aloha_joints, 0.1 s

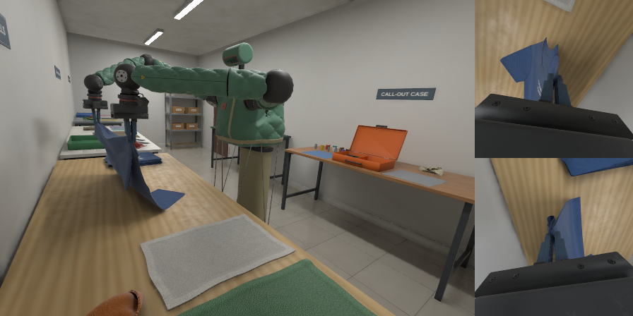R joints -57 140 44 94 114 -66 -51, 849 -308 1122, 1 0 -100, -100 0 -1, 6. L joints 94 50 -92 94 92 -90 -46, 849 311 1121, 1 0 -100, 100 0 1, 5. Torso joints 758. Base. Camera 1086 1147 1264, -65 -72 -24, -75 66 6
[1.639, 0.867, -1.610, 1.636, 1.601, -1.564, -0.801, 0.05, -0.999, 2.439, 0.769, 1.638, 1.989, -1.153, -0.895, 0.06, 0.758, 0.000, 0.000, 0.000]

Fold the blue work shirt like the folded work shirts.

[1.657, 0.854, -1.591, 1.608, 1.579, -1.556, -0.816, 0.06, -0.981, 2.448, 0.781, 1.611, 1.976, -1.145, -0.901, 0.06, 0.758, 0.000, 0.000, 0.000]
